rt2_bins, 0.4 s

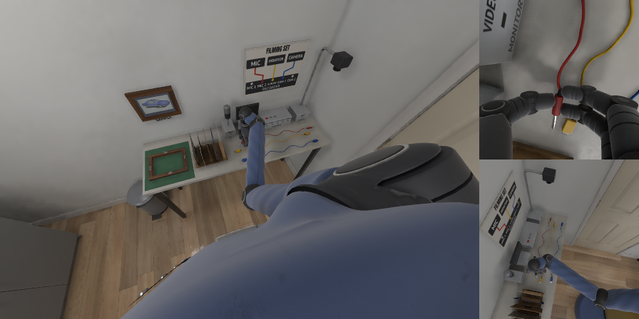R 746 -426 30, 1 0 -100, -100 -10 -1, 7, tips 0 -17 158, 15 12 160, -15 13 160. Base. Camera 118 -39 931, 48 -26 -84, -48 -87 0

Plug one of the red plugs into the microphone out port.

0 127 132 132 129 130 116 255 128 133 126 128 124 126 128 124 126 128 128 128
